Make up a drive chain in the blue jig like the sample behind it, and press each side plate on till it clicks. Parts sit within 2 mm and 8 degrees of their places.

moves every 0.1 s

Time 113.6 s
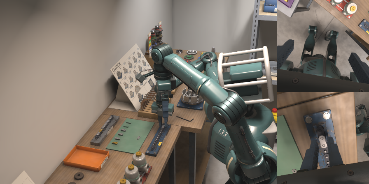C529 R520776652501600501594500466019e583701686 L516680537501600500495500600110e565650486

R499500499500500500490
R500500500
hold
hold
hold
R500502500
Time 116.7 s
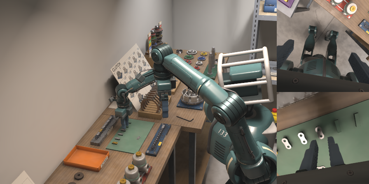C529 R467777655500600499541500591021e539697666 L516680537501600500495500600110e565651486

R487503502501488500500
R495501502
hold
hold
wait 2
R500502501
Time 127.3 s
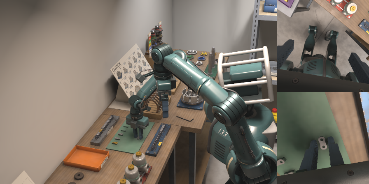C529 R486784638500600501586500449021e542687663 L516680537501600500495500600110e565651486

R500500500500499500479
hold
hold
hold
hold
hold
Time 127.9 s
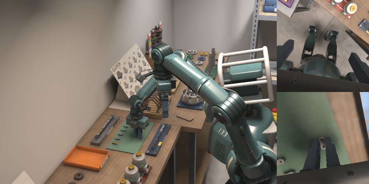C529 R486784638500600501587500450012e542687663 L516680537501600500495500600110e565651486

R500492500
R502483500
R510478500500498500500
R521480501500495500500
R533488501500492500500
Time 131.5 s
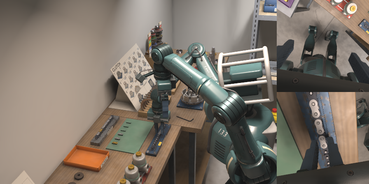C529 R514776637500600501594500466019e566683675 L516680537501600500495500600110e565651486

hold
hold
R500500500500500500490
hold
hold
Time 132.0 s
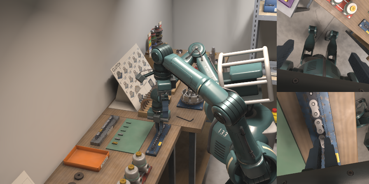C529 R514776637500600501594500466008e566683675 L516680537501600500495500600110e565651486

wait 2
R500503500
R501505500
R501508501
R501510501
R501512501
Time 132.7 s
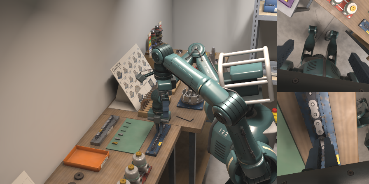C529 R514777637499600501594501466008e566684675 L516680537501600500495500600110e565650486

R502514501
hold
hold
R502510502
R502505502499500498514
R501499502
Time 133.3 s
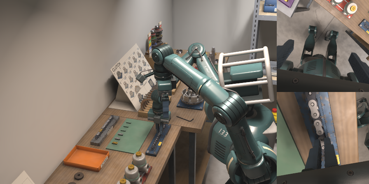C529 R514777637500600501594500466008e566684675 L516680537501600500495500600110e565651486

R500492502500498499500
R491489502500492500500
R481491503500484500500
R468496506500473500500
R458499509500464500500
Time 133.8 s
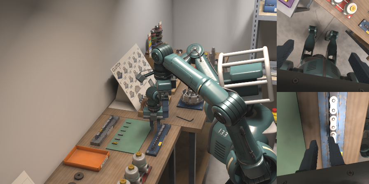C529 R507773638501600501599499489022e563685674 L516680537501600500495500600110e565651486

R449501510500457501500
R445502511500453501500
R443503512500451501500
R444505511500451500500
R449507510500456500500
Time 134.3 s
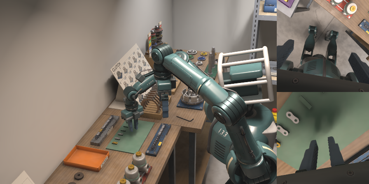C529 R477775643501600500573499568022e542692666 L516680537501600500495500600110e565651486

R456508509500462501500
R468506507500472502500
R479504504500481501500
R489501502500490501500
hold
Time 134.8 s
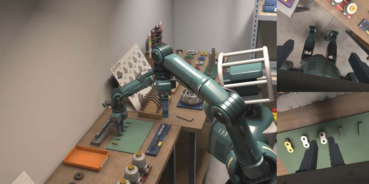C529 R462777645500600499534500594022e532699659 L516680537501600500495500600110e565651486

R500500501
hold
hold
R500502500
R500505500
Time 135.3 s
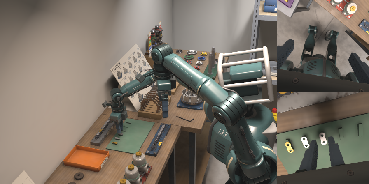C529 R462778646500600499534501594022e532699660 L516680537501600500495500600110e565651486

R500509500
R500510500
R500509500
R500506500
R500504500
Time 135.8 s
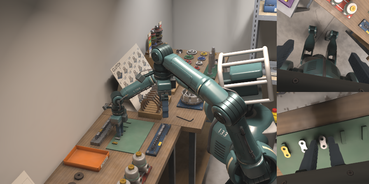C529 R462782646500600500534501594022e531701659 L516680537501600500495500600110e565651486

hold
hold
R500499500500499500478
hold
hold
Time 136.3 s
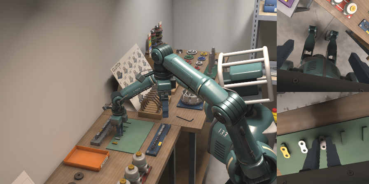C529 R462782646500600500533501594013e531701659 L516680537501600500495500600110e565651486

hold
hold
hold
R500493500
R501486500500502500500
R506483498500507500500
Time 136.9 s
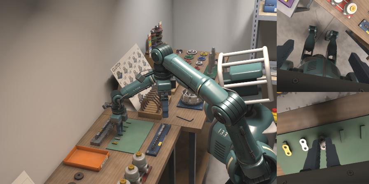C529 R462779646500600500535501594012e532699660 L516680537501600500495500600110e565651486

R513485495500514500500
R523491492500524499500
R532496488500534499500
R540499485500543500500e524484512
R545500483500548500500
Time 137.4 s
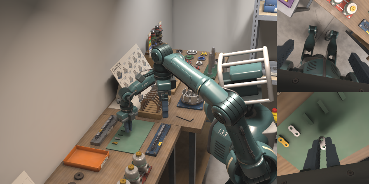C529 R476775641499600500576500564012e541691665 L516680537501600500495500600110e565651486

R547500483500550500500
R546500483500550499500
R542500484499546499500
R536500486499540499500
R527500490500530499500
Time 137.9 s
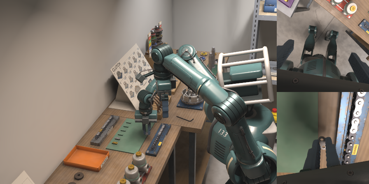C529 R500775633500600500599500484012e554681667 L516680537501600500495500600110e565651486

R518500493500520499500
R509500497500510500500
R502500499500503500500
hold
hold
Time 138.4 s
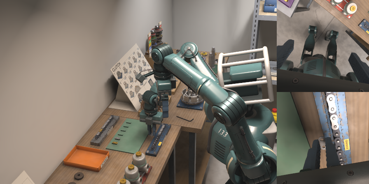C529 R504775632500600501594500466012e556679667 L516680537501600500495500600110e565651486

R503500499
R508500497
R512500495500499500500
R513500495
R512500496
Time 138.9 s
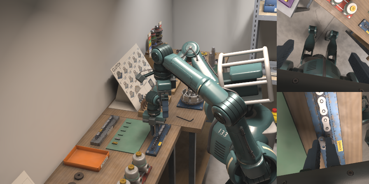C529 R509775630500600501594500467012e558678667 L516680537501600500495500600110e565651486

R509501496
R505502498
R502503500
R500504500
R500504500
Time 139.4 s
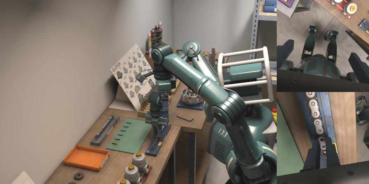C529 R512776629500600501594500467012e558678667 L516680537501600500495500600110e565651486

R499503500
R500502500
R500501500
hold
hold
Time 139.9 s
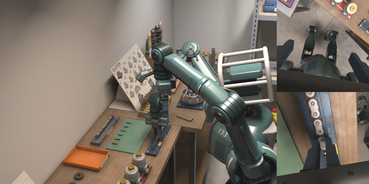C529 R511777629500600501594500467012e558678667 L516680537501600500495500600110e565651486

R500500500500499500510
R500500500500499500507
R500500500500500500500
hold
R500498500
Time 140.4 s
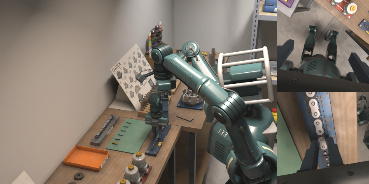C529 R511777629500600501594500467019e558678667 L516680537501600500495500600110e565651486

R500495500
R500494500
hold
hold
R500500500500500500490
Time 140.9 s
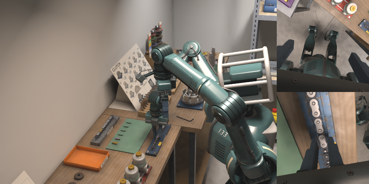C529 R511776629500600501595500467019e559677668 L516680537501600500495500600110e565651486

hold
hold
hold
R500501500
R500503500
R501505501
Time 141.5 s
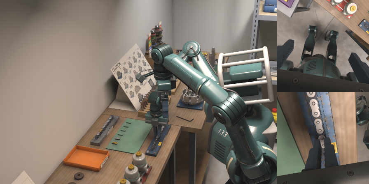C529 R511776629500600501595500467008e558678668 L516680537501600500495500600110e565651486

R501507501
R501509501
R502512501
R502513501
R502513501
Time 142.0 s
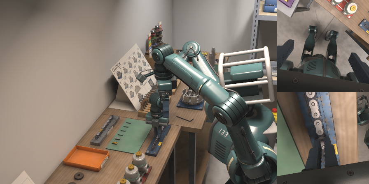C529 R512777629499600501595501467008e558678668 L516680537500600500495500600110e565651486

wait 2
R502510501
R502505501499500499513
R502499501
R500492501500499499500
R490489500500492500500
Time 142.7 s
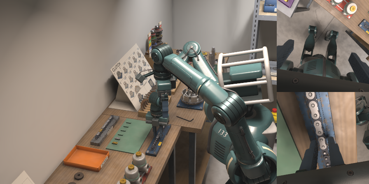C529 R512776630500600500595500468021e559678668 L516680537501600500495500600110e565651486

R479491499500484500500
R466496500500474500500
R455499500500465500500
R446501499500458500500
R441501499500453501500
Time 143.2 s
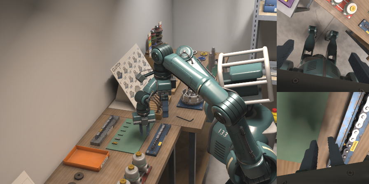C529 R492773629501600500598499521021e547683664 L516680537501600500495500600110e565651486

R440503499500452501500
R441506499500453501500
R446508499500456500500
R453508499500462501500
R465506499500472501500
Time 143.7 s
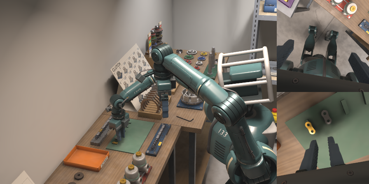C529 R462776627501600500551500586021e528696652 L516680537501600500495500600110e565651486

R477504500500482501500
R489501501500491501500
hold
hold
R500500500501500500500
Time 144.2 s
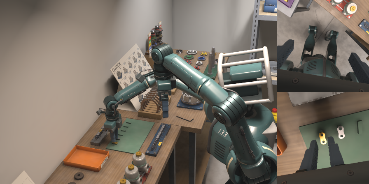C529 R456777627500600499536500593021e524699649 L516680537501600500495500600110e565651486

hold
hold
R500503500
R500506500
R500508501
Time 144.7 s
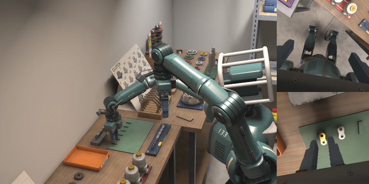C529 R456778627500600500536500593021e523700649 L516680537501600500495500600110e565651486

R500509501e499499497
R501506500
hold
hold
hold
L500501500
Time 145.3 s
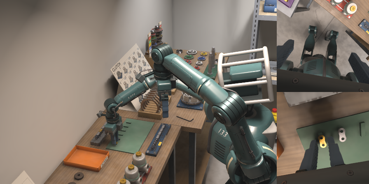C529 R456781627500600500536500593021e523699648 L516680537501600500495500600110e565651486

R500499500e502502501 L500504500e500504500
Re503504501 L500508500e500509500
Re503506501 L500512500e500513501
Re503508501 L500515500e500516501
Re504509501 L500517500e500518500
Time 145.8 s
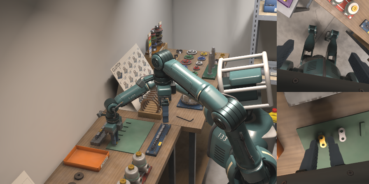C529 R456781627500600500536500593021e524702648 L516686537501600500495500600110e565656486

R499499500e504510500 L500518500e500519500
Re504511500 L500519500e500519500
Re504511500 L500518500e500518500
R500501500500500500500e503509500 L500515500e500516500
Re503507500 L500512500e500513500
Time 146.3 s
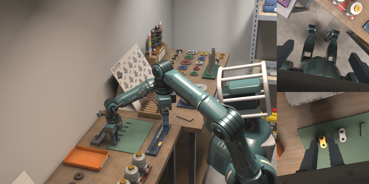C529 R456781627500600500536500593021e526708648 L516695537501600500495500600110e565666486

Re502506500 L500509500e500510500
L500506500e500505500
hold
hold
L500500500
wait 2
R500501500
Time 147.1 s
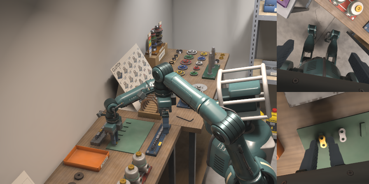C529 R456781627500600500536500593021e526710648 L516697537501600500495500600110e565668486

R500502500
R500503500
R500503500500499500500
R500503500
hold
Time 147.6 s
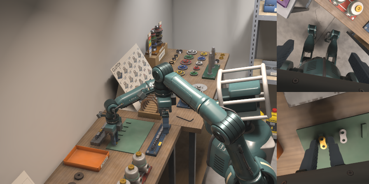C529 R456782627500600500535500594021e526710648 L516697537501600500495500600110e565668486

R500501500
R500501500500500500479
hold
hold
hold
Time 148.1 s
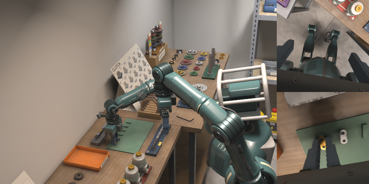C529 R456782627500600500535500594012e526710648 L516697537501600500495500600110e565668486

hold
hold
R500493500
R501486500500501500500
R507483499499507500500
R514485499499514500500
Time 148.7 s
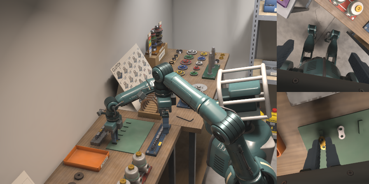C529 R457778626500600500539500592012e528708649 L516697537501600500495500600110e565668486

R525490498500524500500
R535496497500534499500
R543499496500543499500
R548500496500548500500
R550500496500549500500e534488520
